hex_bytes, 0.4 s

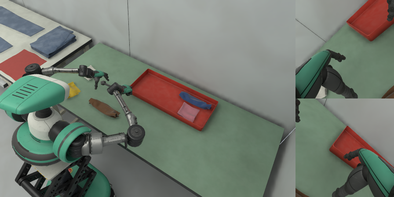R -129 1162 1025, 3 100 5, 53 -6 85, 96, tips 15 -10 123, 24 101 126, 6 104 125, -10 40 66, -21 39 59. L -305 1166 1148, 4 100 4, -64 5 -76, 96, tips 15 11 124, 24 -102 126, 6 -104 125, -10 -40 66, -21 -39 60. Base. Camera 1274, 2 76 65, 100 -3 0

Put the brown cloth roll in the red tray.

8165EB84A85280680600080080080080080080080080080080080080080080080082BA198417BA8157F1000800800800800800800800800800800800800800800800800800800
